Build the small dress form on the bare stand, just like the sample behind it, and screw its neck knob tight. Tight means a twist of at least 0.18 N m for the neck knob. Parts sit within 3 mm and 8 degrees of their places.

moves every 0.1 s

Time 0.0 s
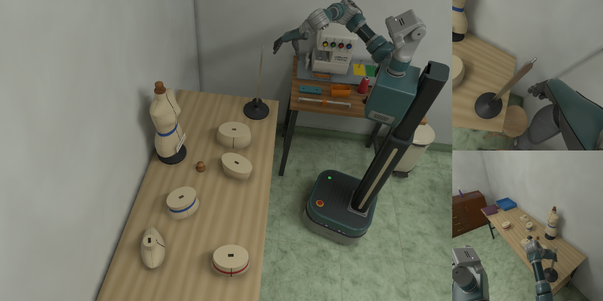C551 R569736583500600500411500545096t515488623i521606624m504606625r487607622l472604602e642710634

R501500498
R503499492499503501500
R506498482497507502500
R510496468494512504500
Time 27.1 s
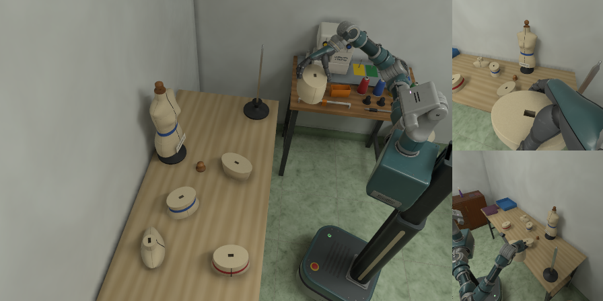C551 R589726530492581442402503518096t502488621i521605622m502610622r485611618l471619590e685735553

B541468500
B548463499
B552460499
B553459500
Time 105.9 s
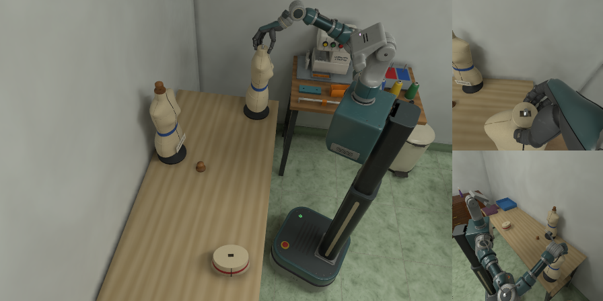C551 R539730586477587456412501547049t515510624i521574626m504575625r487568622l472569609e648720584

R508477512t500498500i500503500m500503500r500504500l500504500
R513468521t500493500i500511500m500509500r500512500l500513500
R512463523501499500500t500490500i500515500m500514500r500517501l499521499
R498463505504497498500t500489500i500517500m500516500r500522500l500521497
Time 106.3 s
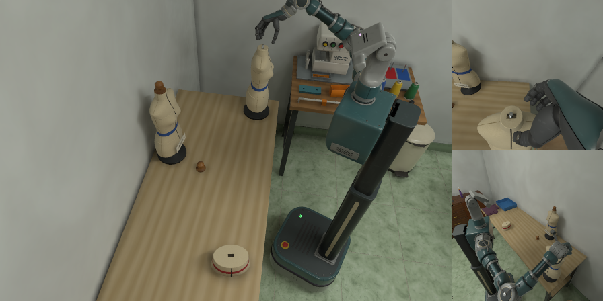C551 R543719594477587456411500547064t515505625i521584626m504584626r487579622l472582610e646718584

R481466482508495496500t500494500e464484504
R472472467509494495500t500498500l501505498e460483501
R473476466508494496500e464485500
R480483474506496498500e473489498
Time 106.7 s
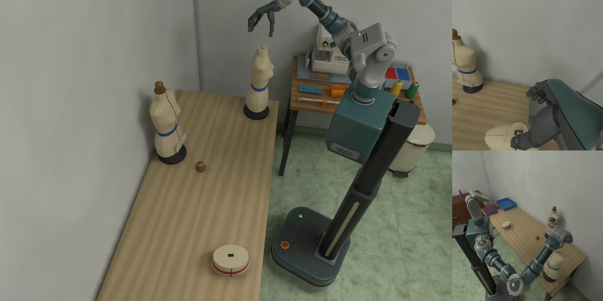C551 R535707585486592464408501540081t515499625i521595626m504595626r487594622l472594607e631712585

R487489482505497499500
R495495491
hold
hold
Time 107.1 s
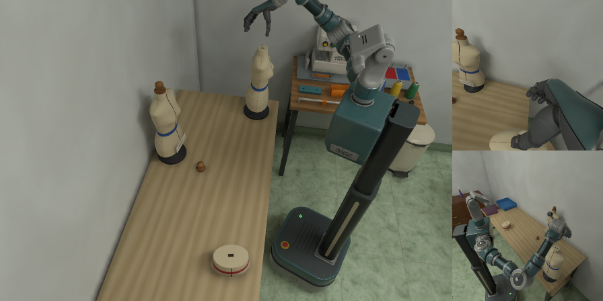C551 R531705581487594468407500537081t515499625i521595626m504595626r487594622l472596607e627709584

hold
Rm500499500
Rt500498500i498503500m500486497r500493500l500498501
Rt500494499i496507499m501461481r501467491l502480504
Rt501490499i495509498m502454462r502449468l506452492
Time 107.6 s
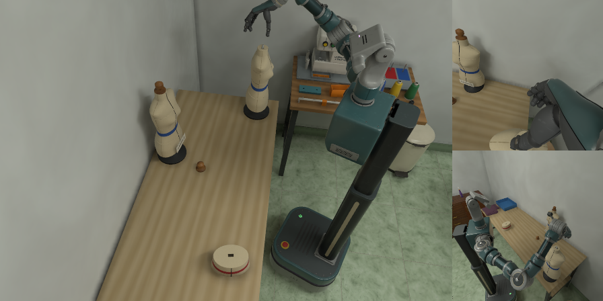C551 R531705581487594467407500537073t515495624i519599625m505567616r488573618l473584610e627709585

Rt501491498i496508498m502467457r503456451l507445466
Rt500494499m501485471r502479457l504466453
Rr501495475
Rm500498493l499501482
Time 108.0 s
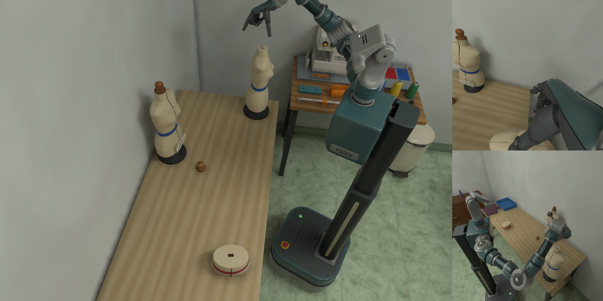C551 R531705581487594467407500537072t515488623i516606624m506543579r490540569l478539565e627709585

Rr500500496l501500496
Rr500500498l501500498
Rl501500498
hold
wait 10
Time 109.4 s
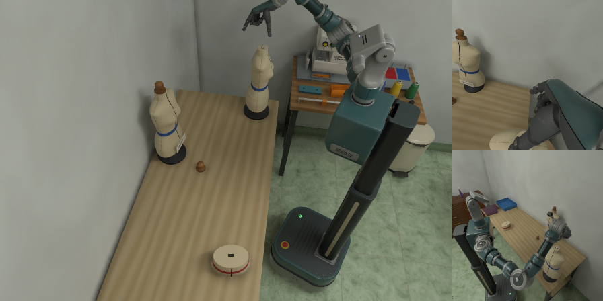C551 R531705581487594467407500537072t515488623i516606624m506543574r490540566l479539560e627709585

R494509489501499500500t500502501i499492502
R488519479502499499500t500508502i499486502
R481531469503498499500t500511501i500483501
R478536464503498499500t500512501i500488500
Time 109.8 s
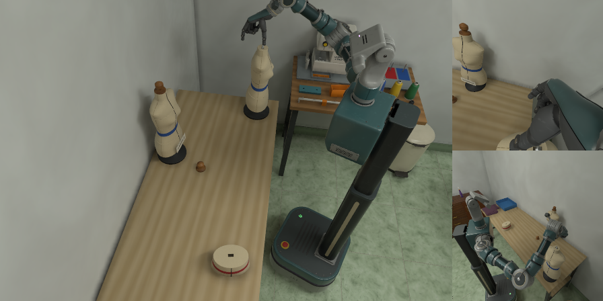C551 R526713573489595470407500535055t515497625i515590625m506543574r490540566l479539560e625712584

R476540461503497498500t500511500i500491500
R476539461504498499500t500511500
R475539461504498499500t500503500i500495500
R476539461504498499500t501515500i502482498m500500498r500501498l500500498e479512495
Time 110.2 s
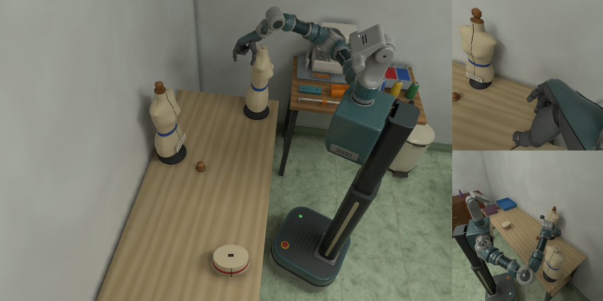C551 R516730558492596475405500533042t515506625i515583625m506543574r490540566l479539560e618718583

R476540461503497499500t500502500i500499500m500501500r500501500l500500499e478512494
R476539461504497499500t500502500i500504500
R476540461504497499500m500500501r500500501l500500501
R476539461504498499500
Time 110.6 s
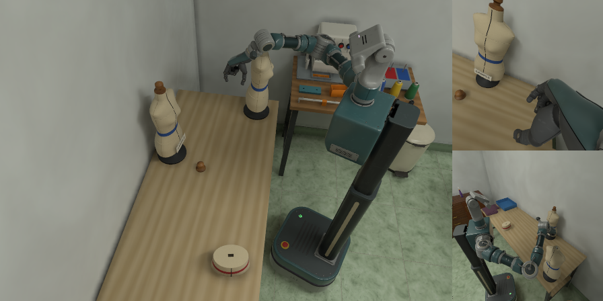C551 R506746543494598480404500529038t515510625i515583625m506544574r490541566l479539559e607723580

R476540461503498499500
R476539462504498499500
R476540462504498499500
R476539461504498500500e469515479
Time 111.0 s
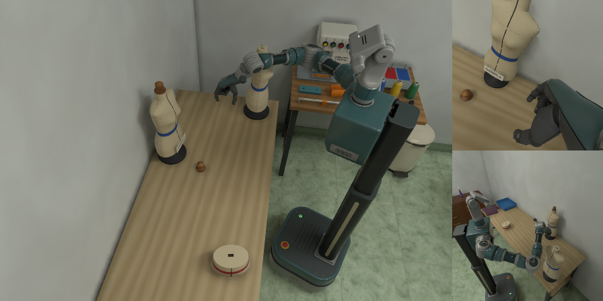C551 R496763528497599485403501526039t515510625i515583625m506543574r490540566l479539560e594730573

R475540461504497500500e470515477
R475539461504497500500e469515474
R476540462504498499500
R476539462504498499500
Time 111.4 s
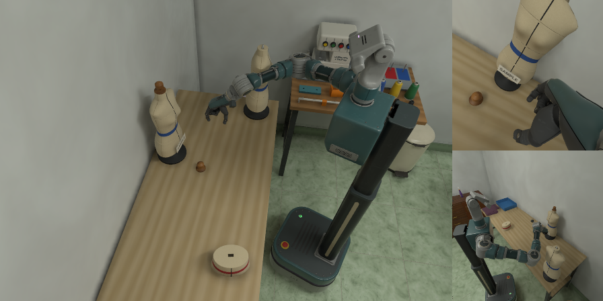C551 R486779513498599490403501523039t515510625i515583625m506543574r490540566l479539560e582736563

R476540462504498500500
R476540461504498500500
R476540461504498500500
R476539462504498500500e475512458
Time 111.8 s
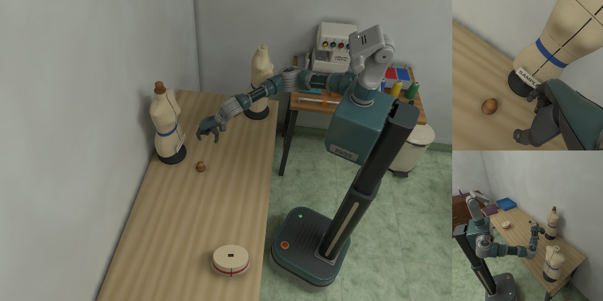C551 R477795498500600495402500519039t515510625i515583625m506543574r490540566l479539560e571743547

R478538464503498500500
R479534468503498500500
R484526475503498500500
R490517483
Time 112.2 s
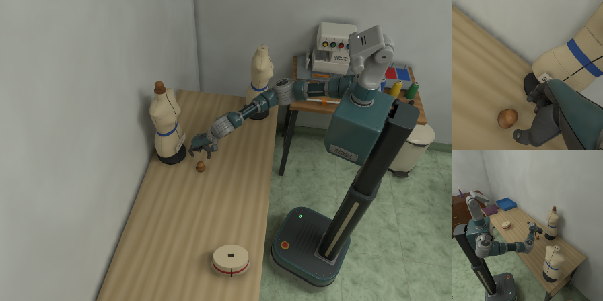C551 R469807486500600500401500517039t515510625i515583625m506543574r490540566l479539560e563747531

R496508491
hold
hold
hold
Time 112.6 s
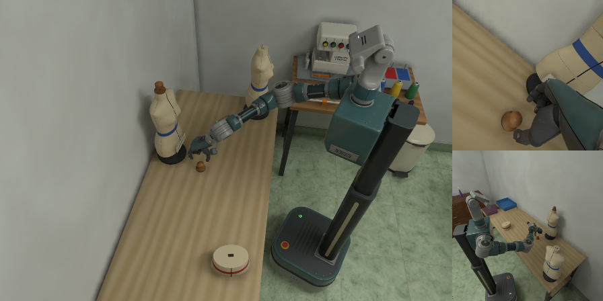C551 R468809485500600500401500517039t515510625i515583625m506543574r490540566l479539560e562748528

hold
hold
R501500500
R501500501
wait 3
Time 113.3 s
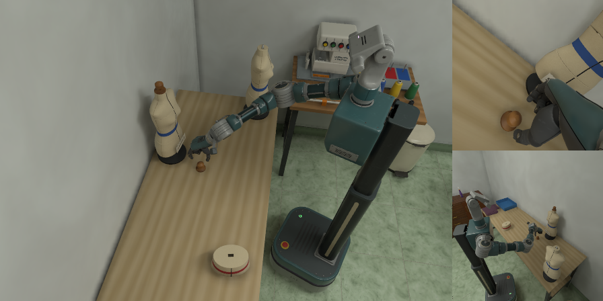C551 R468809486500600500401500517039t515510625i515583625m506543574r490540566l479539560e562748528

R501507500t500503499i500497500
R501515500t500508499i500491500
R501522500t500512500i500488500
R501522499500499500500t500511500i500488500
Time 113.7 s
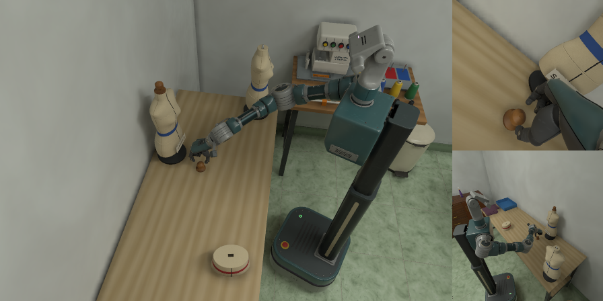C551 R468815486500600500401500517025t515519624i515574625m506543574r490540566l479539560e563751526

R501519499t500510500i500488500
R501514500t500509500i500488500
R501508500t500497500i500498500
Rt501504499i501495498m500500499r500500499l500500499
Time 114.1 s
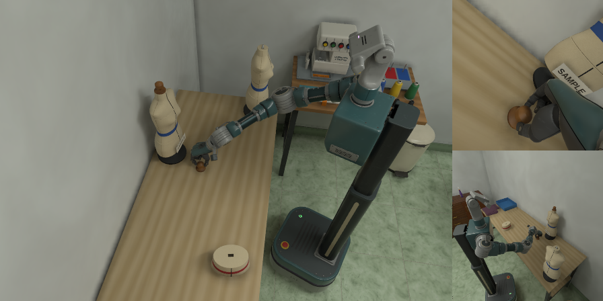C551 R468820486500600500401500516019t515522625i515567626m506543574r490540566l479539560e563753524

Rt501511497i502489496m500500497r500500497l501500497
Rt501518495i502485495
Rt501517496m500500497r500500497
R501499499t501518496i502485496m500500497r500500497l501501497
Rt501517496m500500497
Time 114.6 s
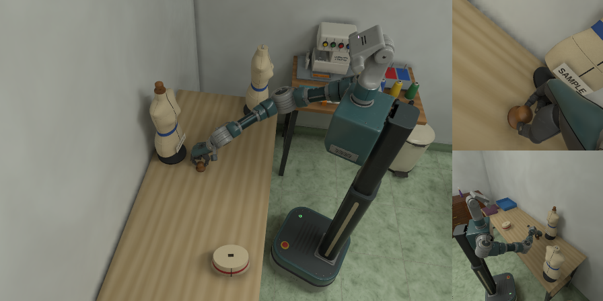C551 R468821486500600500401500516016t515524624i515566625m506543570r490540563l479539556e564754524

Rm500500497r500500497
Ri502484495m500500497r500500497l500500498
hold
Rm500500497r500501497l500500498
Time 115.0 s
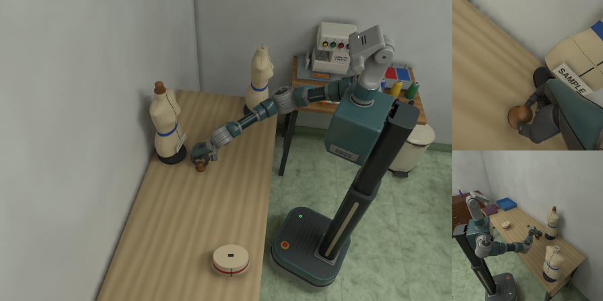C551 R468821486500600500401500516016t515524624i515566625m506544566r490540559l479540553e563753524

hold
hold
R502486500m500501498r499501498l500501499e497491505
R505472502501498500500
R515462509501490500500
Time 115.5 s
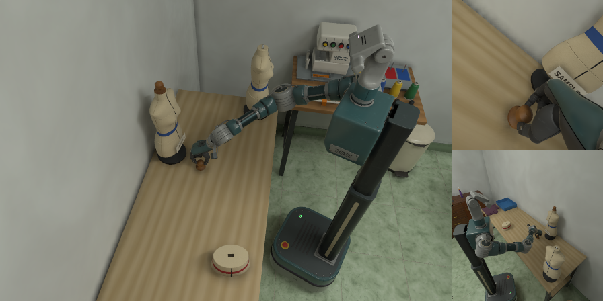C551 R469815486500600500401500515016t515524624i515566625m506544563r490542556l479541551e563750527

R526464516500481500500
R532463525499477500500t502517496r500501499l500501499
R532462530499477501500e526479555
R527458532500482501500
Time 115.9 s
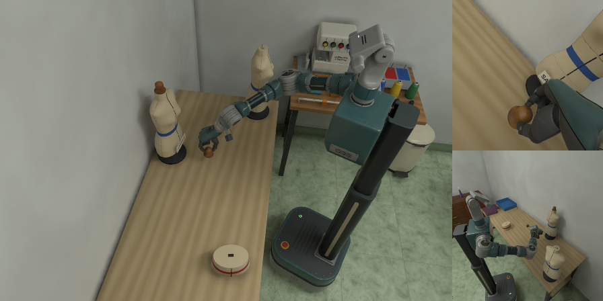C551 R479801495499600500401499488016t515524624i515566625m506545563r490542556l478542551e572744548

R520454531500487500500
R515451530500490499500
R514451530500491499500
R514451530500491500500
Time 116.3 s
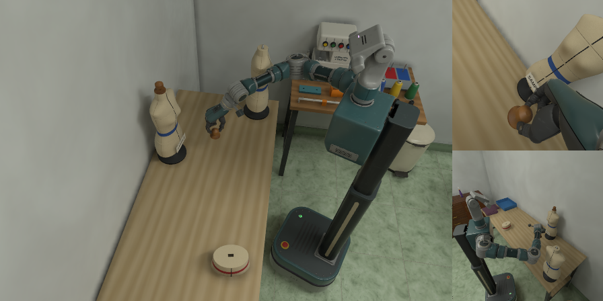C551 R486782508499600500404499472016t515524624i515566625m506545563r490543555l478542550e580734561

R514451530500491500500
R514451530500491500500e518475519
R514452530500491500500
R515453531500491500500
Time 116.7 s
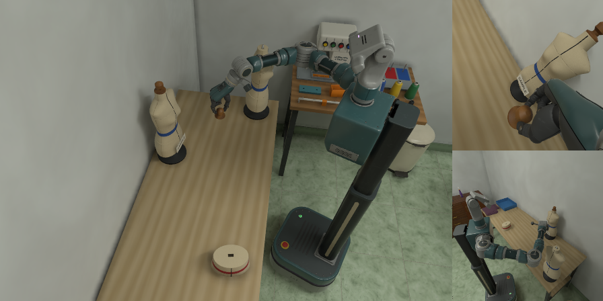C551 R492763521499600499408498460016t515524624i515566625m506545563r490543555l478542550e587724570

R516454532500492499500
R518455534500493499500
R519457534500493500500
R521460536500493500500
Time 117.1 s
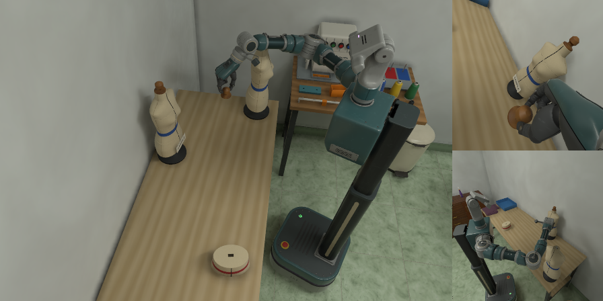C551 R499745535499600499413498450016t515524624i515566625m506545563r490543555l478542550e595718575

R522461537500494500500e517485510
R523463538500495499500
R525465539500495500500
R526469541500495500500
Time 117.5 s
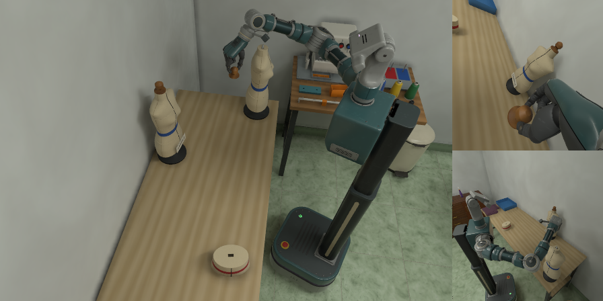C551 R508730551499600498417498444016t515524624i515566625m506545563r490543555l478542550e602712578

R528471542501496500500
R529473542501497499500e516488505
R530475542e517487505
R531478543500499499500e518490504
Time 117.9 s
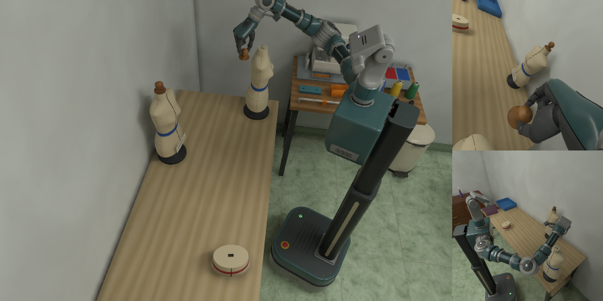C551 R519719569499600498420498440016t515524624i515566625m506545563r490543555l478542550e610708581

R531480543500499500500e515491504
R530484541e513492503
R528486538
R522490528
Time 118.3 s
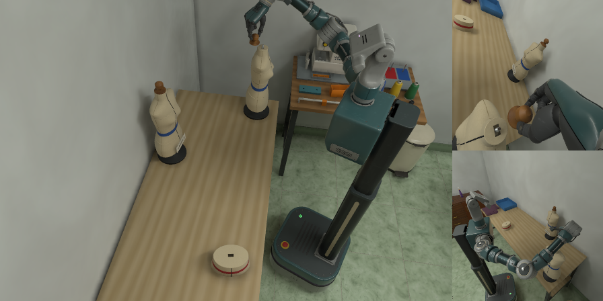C551 R531712586499600498421498439016t515524624i515566625m506545563r490543555l478542550e616705582

R515493518
R507497508
hold
hold
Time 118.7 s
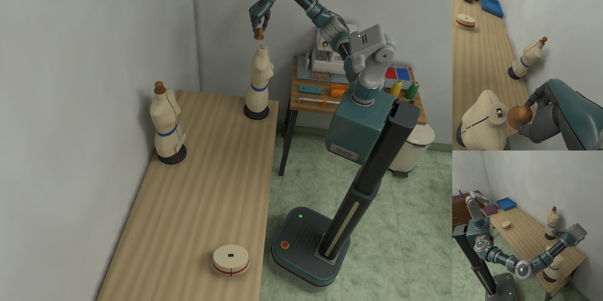C551 R535710592499600498421498439016t515524624i515566625m506545563r490543555l478542550e617704582

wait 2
R501499498
hold
R501499497
hold
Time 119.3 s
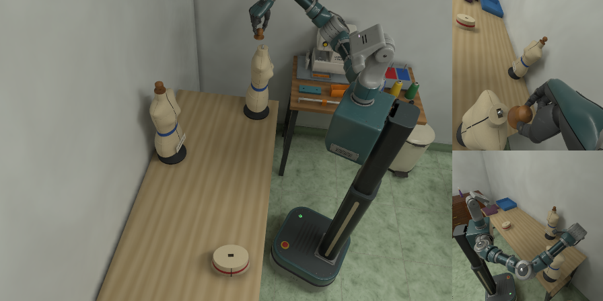C551 R535710592499600498421498439016t515524624i515566625m506545563r490543555l478542550e617704582

R500499497
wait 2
R506502490500499500500
R512505483
R514509481
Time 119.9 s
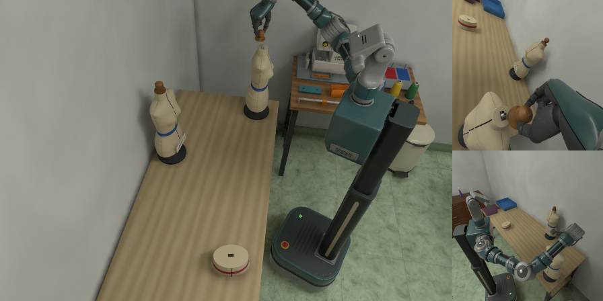C551 R537711589499600498421498438016t515524624i515566625m506545563r490543555l478542550e620705583

R511509484
R506509490
R502507495
R500506498
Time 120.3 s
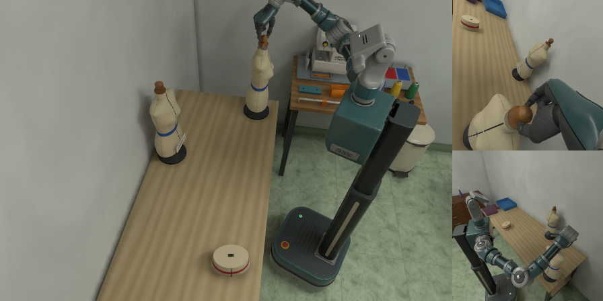C551 R540715585499600498421498438016t515524624i515566625m506545563r490543555l478542550e625708584

R500505498
R501503498
hold
hold
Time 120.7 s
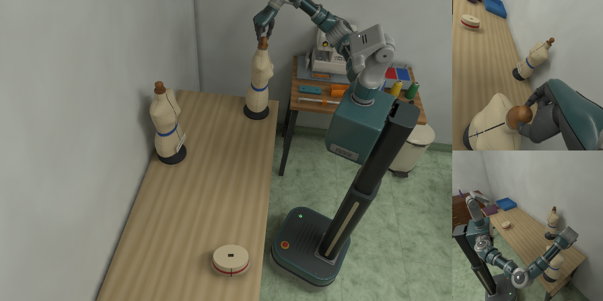C551 R540716585499600498421498438016t515524624i515566625m506545563r490543555l478542550e625709584

hold
R500501498
R500503498500501500500
R501505498500502500500
R501504498500504500500
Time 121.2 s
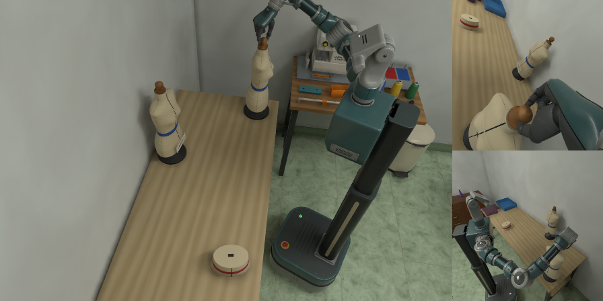C551 R540718585499600498420498439016t515524624i515566625m506545563r490543555l478542550e626710584

R500502498500512500500
R501501498500521500500e519498501
R501501498500533500500
R501500498500542500500
